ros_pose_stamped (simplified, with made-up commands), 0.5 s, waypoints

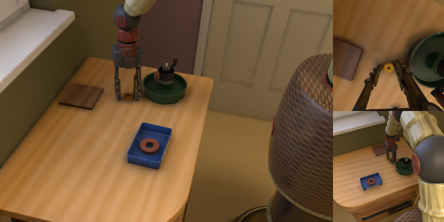R 678 -94 742, 0 0 -100, -87 -49 0, 45. Base. Camera 349 854 1479, 15 -76 -63, -97 -25 7
pose: {position: {x: 0.6783, y: -0.0941, z: 0.7416}, orientation: {x: 0.863, y: -0.506, z: -0.002, w: 0.001}}
gripper: {position: 0.0451}
base: {forward: 0.0000, left: 0.0000, turn_left: 0.000}

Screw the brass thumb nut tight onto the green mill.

pose: {position: {x: 0.6780, y: -0.0941, z: 0.7394}, orientation: {x: 0.863, y: -0.506, z: -0.001, w: 0.001}}
gripper: {position: 0.0221}
base: {forward: 0.0002, left: 0.0000, turn_left: 0.000}
